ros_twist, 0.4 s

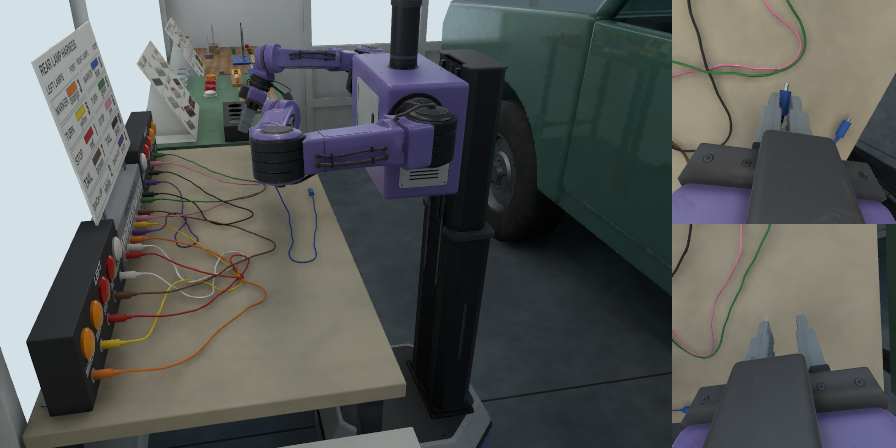R 399 -412 119, 42 0 -91, -1 -100 0, 30. L 350 -138 69, 15 -47 -87, -95 -30 1, 12. Base. Camera 433 1210 626, -17 -87 -46, -98 19 0

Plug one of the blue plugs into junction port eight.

right_twist: {linear: {x: 0.000, y: 0.000, z: 0.000}, angular: {x: 0.00, y: 0.00, z: 0.00}}
right_gripper: {position: 0.030}
left_twist: {linear: {x: 0.145, y: 0.027, z: 0.039}, angular: {x: 0.01, y: -0.01, z: 0.69}}
left_gripper: {position: 0.000}
cmd_vel: {linear: {x: 0.000, y: 0.000}, angular: {z: 0.000}}
